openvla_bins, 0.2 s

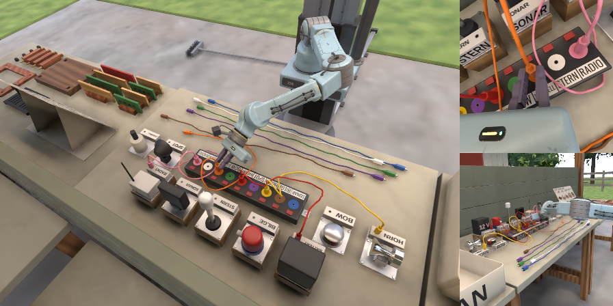R -37 31 883, -61 78 13, -63 -57 53, 13. Camera 768, -9 -63 -77

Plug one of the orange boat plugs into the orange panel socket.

129 132 133 128 128 128 0
